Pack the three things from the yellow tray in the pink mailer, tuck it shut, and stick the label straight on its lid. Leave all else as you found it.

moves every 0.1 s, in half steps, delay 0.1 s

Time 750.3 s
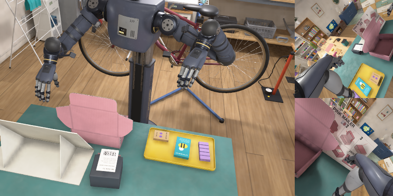C538 R401695500500600500482500402096t515488623i521606624m504606625r487607622l472604602e387688590 L552652474500600497562502579087t515504624i521403625m504401625r488401622l472400605e609653537

L509576488496534495500m500501500r500501500l500501501
L507574490496536498500m500502500
L506574488496536498500
L508576484496534498500
L509576485496534498500
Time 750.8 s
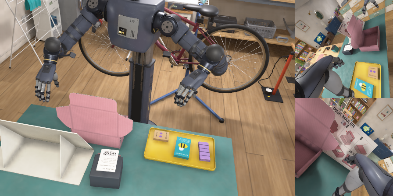C538 R401695500500600500482500402096t515488623i521606624m504606625r487607622l472604602e387688590 L554673470501600494584503554086t515503625i521403625m504403625r488403622l472402606e604671540

L509576488496536498500
L509574488496536498500
L507576487496536498500
L507576487496536498500
L509576485496534498500
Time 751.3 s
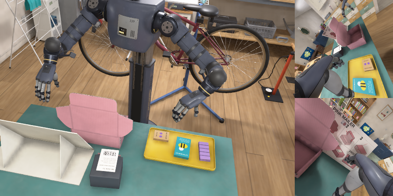C538 R401695500500600500482500402096t515488623i521606624m504606625r487607622l472604602e387688590 L557694467500600490598503522086t515503625i521403625m504403625r488403622l472402606e601678542

L509574485496534498500
L509574485496536498500
L507574487496536498500
L507570487495534496500
L507558490496526498500
